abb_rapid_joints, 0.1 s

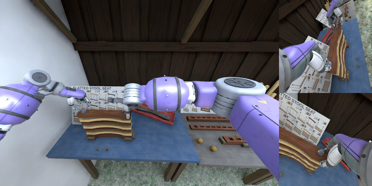R joints 98 15 -97 100 50 -75 95, 477 78 1070, 0 14 -99, 100 0 0, 26, tips 14 18 124, 14 72 126, 6 45 63, -10 43 56. L joints 51 53 -17 85 84 -89 -42, 478 335 1095, 0 0 -100, -58 82 0, 16, tips 18 -25 125, 15 -70 126, 7 -43 69, -10 -41 61. Torso joints 534. Base. Head 2 33. Camera 100 3 1449, 84 3 -55, 4 -100 0
T_ROB_R: MoveAbsJ [98.0,15.2,-97.3,100.0,50.3,-74.7,95.2], vmax, fine, tool0;
T_ROB_R: g_MoveTo 26.2;
T_ROB_R: Set_thumb [14.4,17.5,124.4];
T_ROB_R: Set_index [14.4,72.5,125.6];
T_ROB_R: Set_middle [6.3,44.9,62.6];
T_ROB_R: Set_ring [-10.0,42.8,56.1];
T_ROB_L: MoveAbsJ [51.2,53.0,-17.5,85.0,84.2,-88.6,-42.2], vmax, fine, tool0;
T_ROB_L: g_MoveTo 16.0;
T_ROB_L: Set_thumb [18.0,-25.4,124.7];
T_ROB_L: Set_index [14.9,-69.5,125.7];
T_ROB_L: Set_middle [6.7,-43.3,68.8];
T_ROB_L: Set_ring [-10.0,-40.9,61.1];
Set_torso [533.6];
Set_base [0.0,0.0,0.0];
Set_head [2.0,33.1];

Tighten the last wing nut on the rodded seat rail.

T_ROB_R: MoveAbsJ [101.0,17.0,-95.1,104.1,52.7,-77.3,93.8], vmax, fine, tool0;
T_ROB_R: g_MoveTo 28.1;
T_ROB_R: Set_thumb [14.3,16.4,124.4];
T_ROB_R: Set_index [14.4,73.5,125.6];
T_ROB_R: Set_middle [6.3,44.7,62.7];
T_ROB_R: Set_ring [-10.0,42.3,56.2];
T_ROB_L: MoveAbsJ [51.5,55.4,-15.2,89.5,85.2,-89.3,-36.4], vmax, fine, tool0;
T_ROB_L: g_MoveTo 40.1;
T_ROB_L: Set_thumb [14.0,-8.4,123.6];
T_ROB_L: Set_index [14.9,-86.5,124.7];
T_ROB_L: Set_middle [6.3,-43.9,74.2];
T_ROB_L: Set_ring [-10.0,-39.9,66.1];
